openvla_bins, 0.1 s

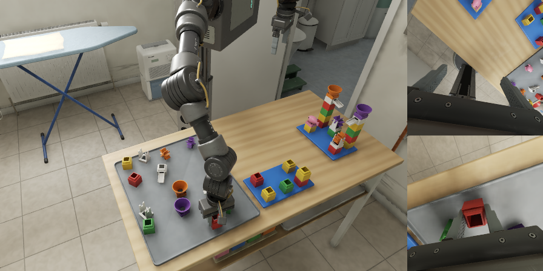R 42 298 1028, 0 74 67, -93 25 -28, 37. L 312 -372 1206, -1 73 68, -53 57 -62, 110. Base. Camera 953, 1 -74 -68

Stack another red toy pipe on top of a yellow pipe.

137 116 123 128 127 127 62 128 128 128 128 128 128 255 128 128 128
